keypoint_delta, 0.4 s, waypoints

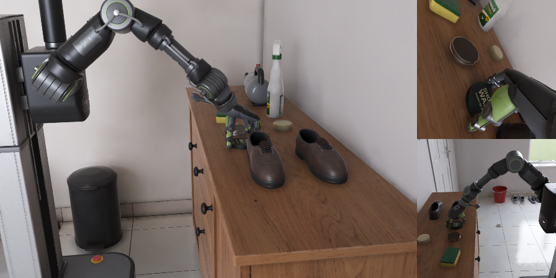R 97 425 1204, 7 99 -10, 81 0 58, 83, tips 16 -2 113, 26 99 110, 7 102 114, -12 46 63, -26 44 58. Camera 1242, -1 33 94, 100 2 0

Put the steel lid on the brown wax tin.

R500504500t500502500i500498500m500498500r500500500l500499501
